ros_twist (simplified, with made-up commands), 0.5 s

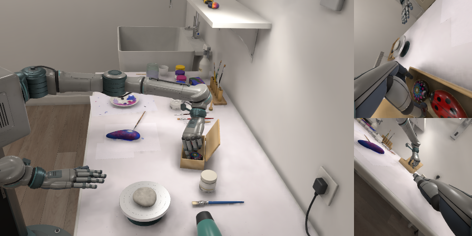R 419 83 17, 23 31 -92, 55 74 39, 26, tips 55 104 74, 26 140 93, 4 149 97, -18 141 93, -40 120 81. L 620 477 41, 33 2 -94, -5 100 0, 43, tips 19 -4 122, 15 -88 122, 6 -36 86, -9 -30 76, -18 -32 67. Camera 1067 -363 776, -46 72 -52, 82 57 6

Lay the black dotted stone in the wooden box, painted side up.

right_twist: {linear: {x: 0.000, y: 0.000, z: 0.000}, angular: {x: 0.00, y: 0.00, z: 0.00}}
right_gripper: {position: 0.026}
right_thumb: {thumb_x: 0.000, thumb_y: 0.000, thumb_z: 0.000}
right_index: {index_x: 0.000, index_y: 0.000, index_z: 0.000}
right_middle: {middle_x: 0.000, middle_y: 0.000, middle_z: 0.000}
right_ring: {ring_x: 0.000, ring_y: 0.000, ring_z: 0.000}
right_little: {little_x: 0.000, little_y: 0.000, little_z: 0.000}
left_twist: {linear: {x: -0.097, y: -0.049, z: 0.126}, angular: {x: 0.00, y: 0.00, z: 0.00}}
left_gripper: {position: 0.040}
left_thumb: {thumb_x: -0.003, thumb_y: -0.003, thumb_z: 0.000}
left_index: {index_x: 0.000, index_y: 0.000, index_z: 0.000}
left_middle: {middle_x: 0.000, middle_y: 0.000, middle_z: 0.000}
left_ring: {ring_x: 0.000, ring_y: -0.001, ring_z: 0.003}
left_little: {little_x: 0.000, little_y: -0.001, little_z: 0.003}
